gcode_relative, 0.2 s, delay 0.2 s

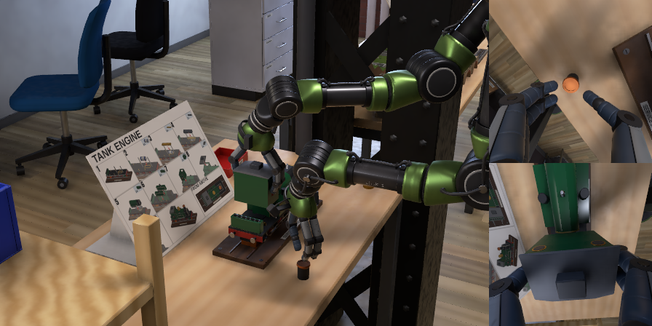R 607 131 1024, 0 0 -100, -100 0 0, 84, tips 0 -51 145, 12 51 147, -12 51 147. L 449 205 922, -11 8 -99, 79 -60 -14, 37, tips 0 28 145, 12 -27 146, -12 -27 147. Base. Camera -81 1423 1756, 44 -79 -42, -88 -48 -2

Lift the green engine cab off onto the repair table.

T1 G91 G1 X-10.6 Y-46.4 Z5.1 A0.1 B-0.1 C-3.6 S69.5
T2 G91 G1 X0.0 Y0.0 Z0.0 A0.0 B0.0 C0.0 S37.1
